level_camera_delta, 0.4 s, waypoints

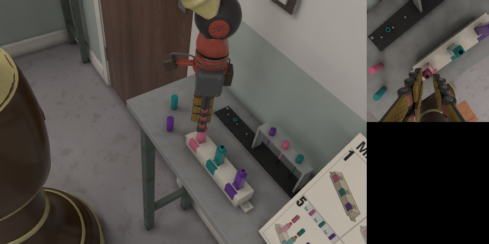R 83 618 542, 0 100 0, -3 0 -100, 19. Base. Camera 729, 5 76 65, 100 -7 0

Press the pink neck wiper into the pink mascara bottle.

R501499500500500500491 B500500500
